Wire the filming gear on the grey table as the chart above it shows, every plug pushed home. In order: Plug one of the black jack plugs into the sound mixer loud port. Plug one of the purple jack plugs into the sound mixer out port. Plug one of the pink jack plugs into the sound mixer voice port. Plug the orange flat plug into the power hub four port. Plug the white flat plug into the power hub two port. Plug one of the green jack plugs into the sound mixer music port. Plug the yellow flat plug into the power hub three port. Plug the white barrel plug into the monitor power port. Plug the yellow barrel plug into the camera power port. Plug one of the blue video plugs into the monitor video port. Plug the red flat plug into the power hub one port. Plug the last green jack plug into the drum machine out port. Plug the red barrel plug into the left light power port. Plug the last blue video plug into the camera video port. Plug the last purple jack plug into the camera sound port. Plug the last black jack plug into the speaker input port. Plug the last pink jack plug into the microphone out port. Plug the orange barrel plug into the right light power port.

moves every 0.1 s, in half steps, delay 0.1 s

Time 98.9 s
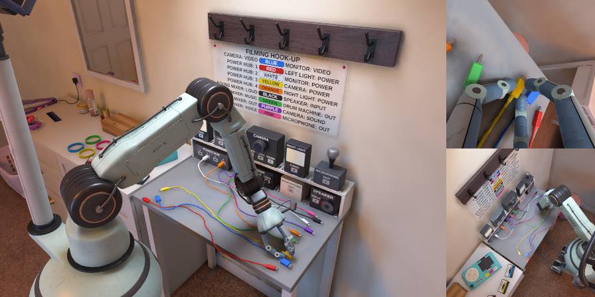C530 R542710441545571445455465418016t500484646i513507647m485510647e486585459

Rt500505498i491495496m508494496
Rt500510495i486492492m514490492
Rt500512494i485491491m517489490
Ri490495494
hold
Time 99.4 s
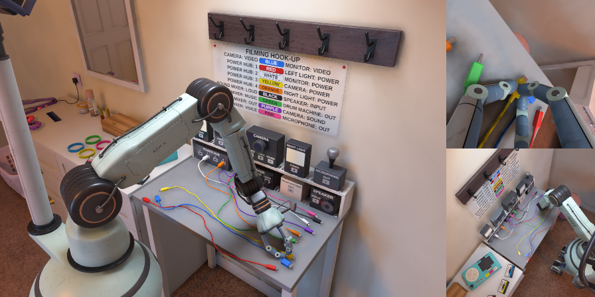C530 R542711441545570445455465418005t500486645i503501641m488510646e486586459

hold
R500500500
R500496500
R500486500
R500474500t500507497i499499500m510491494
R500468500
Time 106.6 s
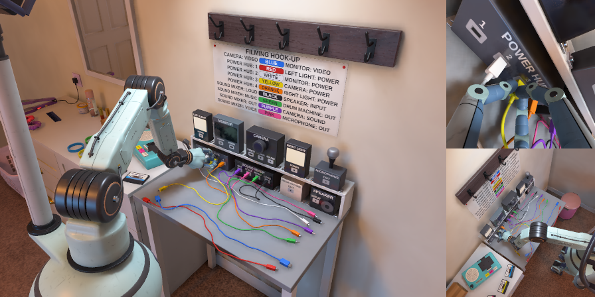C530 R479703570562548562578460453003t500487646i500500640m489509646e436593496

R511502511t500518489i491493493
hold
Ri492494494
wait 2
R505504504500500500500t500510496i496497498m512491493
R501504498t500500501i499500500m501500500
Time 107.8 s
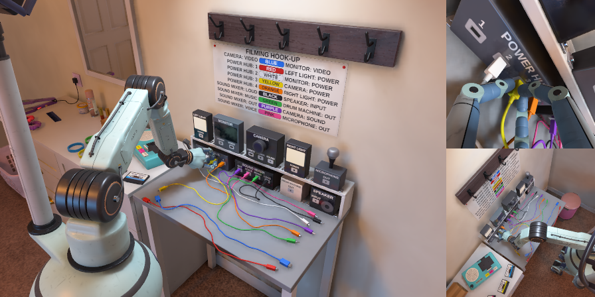C530 R479703570562549562578460453011t500482645i503502640m485511646e436593496

R488482483t500498501i509505504
R497478468499506502500t500500501i505503503
R514480450498514503500m500499500
R539488437498522503500i502501501
R560498433495526504500
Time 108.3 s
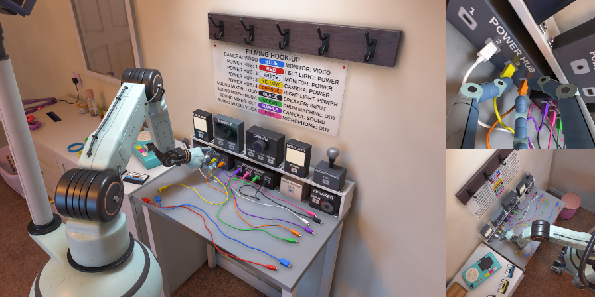C530 R480698560565550557576461448026t500479647i517510646m481511647e435586494

R570504430494530505500
R571502428495530506500
R568502429495530506500
R568502429495530506500
R569502427496530505500
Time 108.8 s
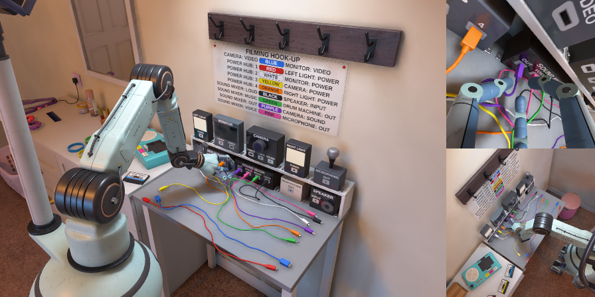C530 R499699540575556535561462431026t500479647i518510647m481511647e444582490

R569502427496530505500
R568502429497530508500
R571502428497530508500
R570502430498530506500
R569502427498530506500
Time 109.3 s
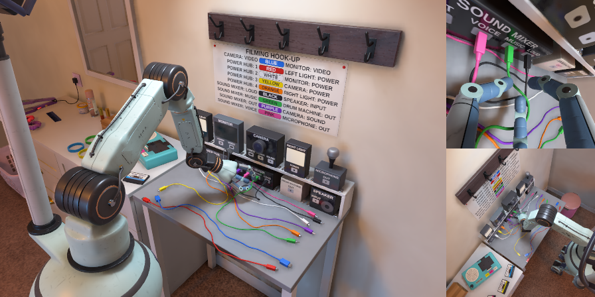C530 R519700519578562512542463417026t500479647i518510647m482510646e455580484

R569502427498530506500
R568502429498530506500m499503501
R567502433499528507500
R567504433499528507500
R566506432499528507500
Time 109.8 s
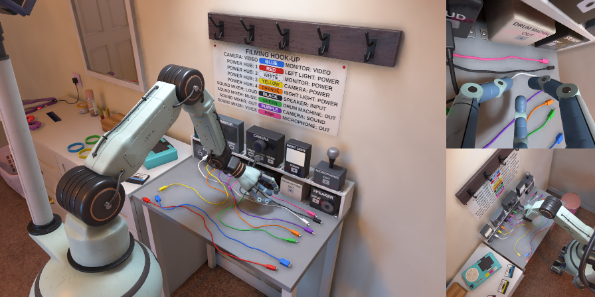C530 R538700499574567490520464409026t500479647i518510647m482511647e467581476

R563506435499526507500
R553504445501522506500
R540502458500516503500
R523502477500508500500
R508500493500504500500
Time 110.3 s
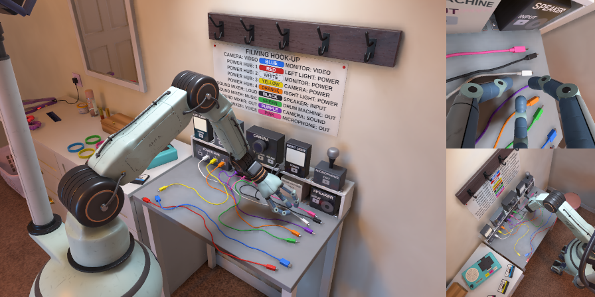C530 R552702484567570476503465406027t500479647i518510647m481511647e477583469

hold
hold
R504504498498490496500t500501500i499500500m501499500
R511506496498482493500t500505498i495497498m506496498
R516508492497474490500t500501500i499500500m501499500
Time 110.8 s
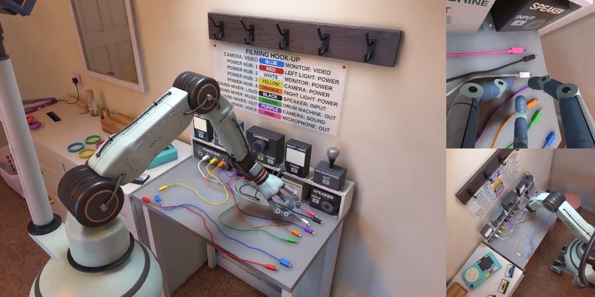C530 R553702484568570477505464407026t500479647i518510647m481511647e477584468

R519510492497468488500t500504499i495497498m505497498
R521510493498466486500t500499501i501500501m499501501
R521510493498466486500
R520510490498466486500i502501501m498501501
R522512492501466486500
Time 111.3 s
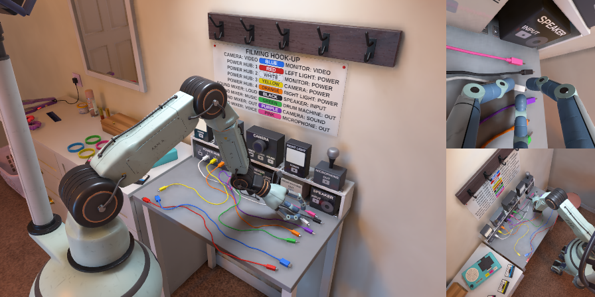C530 R559705482580560498528460413021t500481647i516509646m484509647e482586464

R522514492503466487500
R518516494501470488500
R511520496502482491500
R502520497501492496500
R490516487
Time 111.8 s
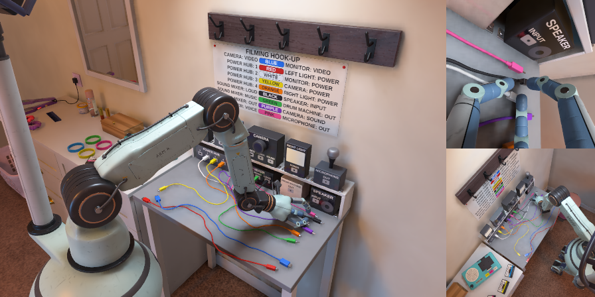C530 R563708481584551519544457421020t500481647i517509646m488511645e490592458

R480508477m494499502
R477500474500506503500m491500503
R482492478499514504500m490500503
R489480489498524506500m490499503
R494472501499532507500m497498501
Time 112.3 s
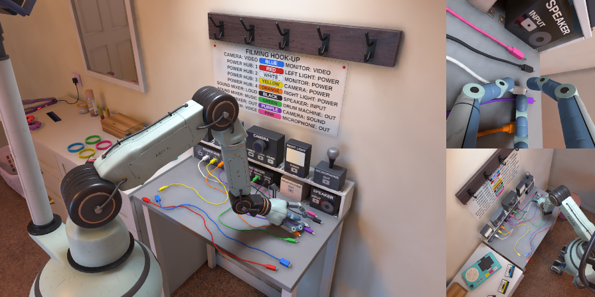C530 R559708475584553513540457419023t500481647i517509646m483511647e490591457

R494476505499536507500m501499500
R491486505499536507500
R488492506501536508500m502500499
R488494506501536508500
R488496506501536508500
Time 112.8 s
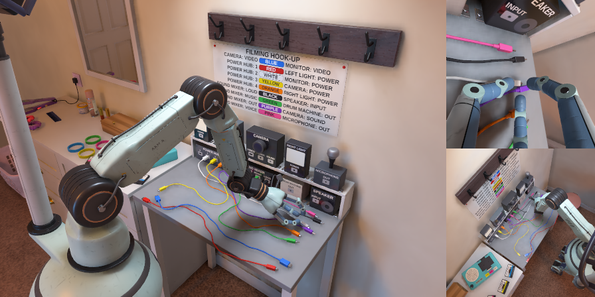C530 R556704476580559486514460409023t500481647i517509646m483510647e482586464

R488498506501536508500
R486498505502536507500
R488496503504536508500
R488496503504536508500
R488498503504536508500
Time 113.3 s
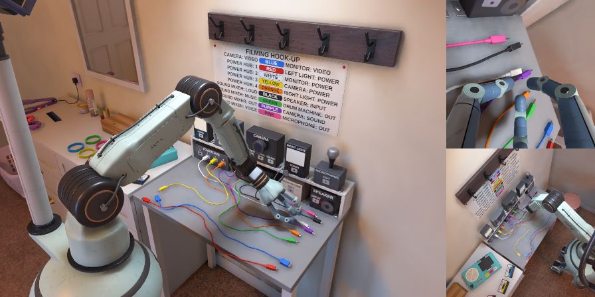C530 R553703476568564465489462408022t500481647i517509646m483509647e479587469

R488498503505538506500
R489498504505538506500
R488498503505536506500
R489498501506534505500
R490498503505530504500
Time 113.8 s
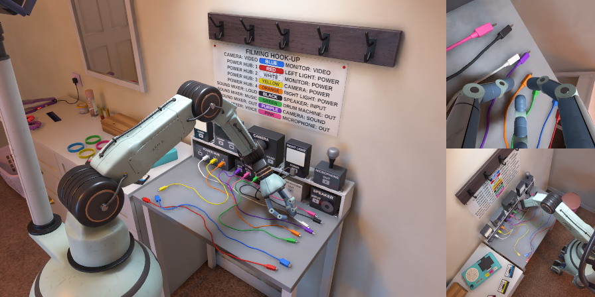C530 R548702477546571447458465417022t500481647i517509646m483509647e479591471

R493500502503522502500
R496500502503512502500
hold
hold
hold
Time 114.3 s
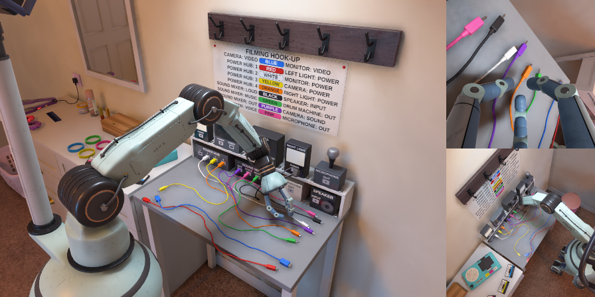C530 R547702478537573443447466422022t500481647i517509646m483509647e480594472

R510502497498492499500
R522504494498482499500
R532508495498472499500
R538510494497466498500
R538510494498466496500
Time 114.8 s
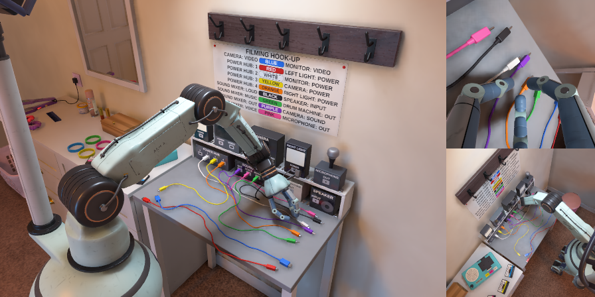C530 R551703477544572447457465417022t500481647i517509646m483509647e481593471

R536512493500466497500
R533516493498470499500
R528522494498474499500
R516522495498484499500
R507516498
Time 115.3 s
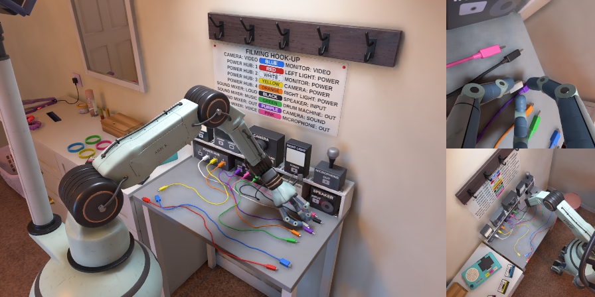C530 R561708475559571461482464408022t500481647i517509646m483509647e484594467

R502510501
hold
hold
hold
R500504500t500506500i496498500m503497501
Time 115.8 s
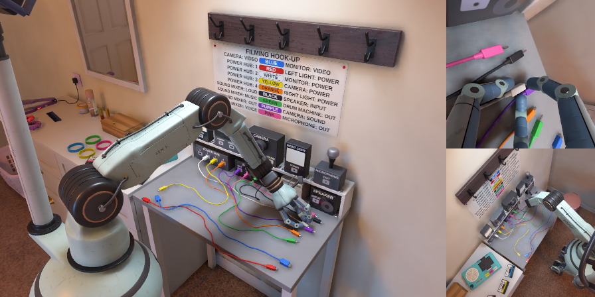C530 R562710475560570462484464408022t500481647i517509646m484510646e485595467

R502508501
R502506501t500506500i496498500m503497501
Ri496498500m499498500
Rt500500499i496498500
Rt500505498i495497498m504494498
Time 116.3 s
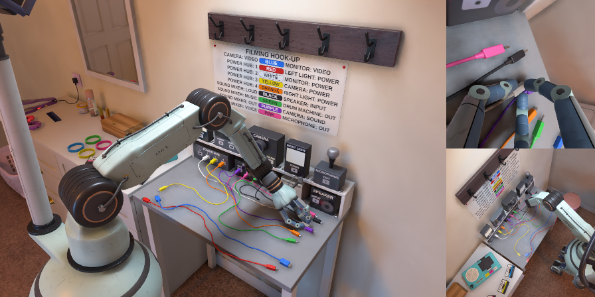C530 R562710475560570462484464408012t500486647i512507647m488510647e485596467

Rt500509496i492495495m509492495
Rt500512495i490494493m512490493
R500496500t500509496i494497496m509491494
R500488500t500505498i501501501m504493497
R498480499t500506497i500500501m506492496
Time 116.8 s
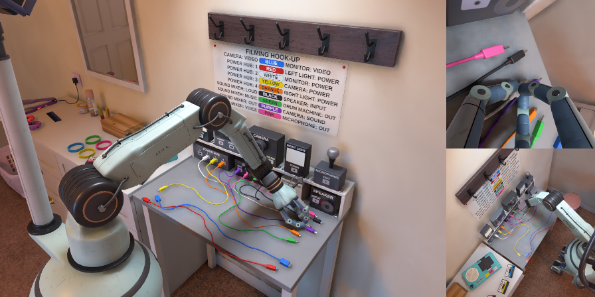C530 R562710475560570462484464408003t500489646i504502642m491510646e485596467

R497472498i499500500m506491496
R498470499
R500472497
R500484497
R500494500
